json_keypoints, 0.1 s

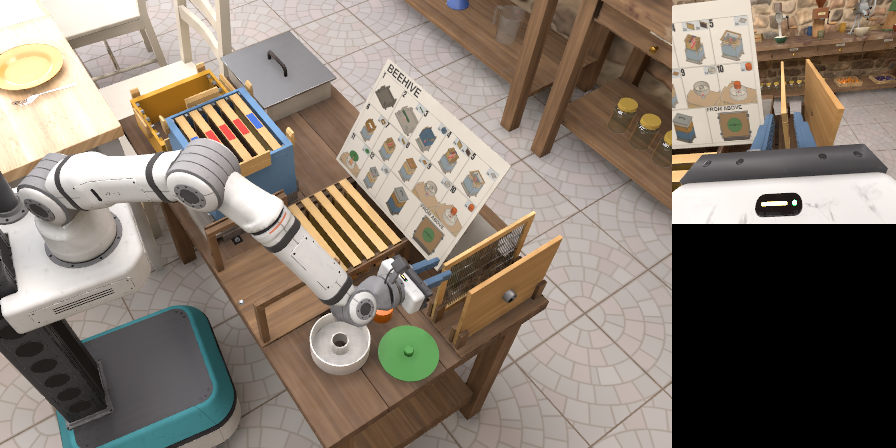R 713 -413 219, 96 14 -26, 14 -99 0, 28. Base. Camera 226 -966 1288, 25 56 -79, 91 -42 0
{"arm": {"points": [598.7, -429.9, 249.8, 710.0, -389.7, 218.8, 716.9, -436.7, 218.9]}, "base": [0.0, 0.0, 0.000]}

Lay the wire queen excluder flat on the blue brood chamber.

{"arm": {"points": [624.0, -426.2, 242.4, 735.5, -386.2, 211.6, 742.2, -433.3, 211.7]}, "base": [0.1, 0.0, 0.000]}
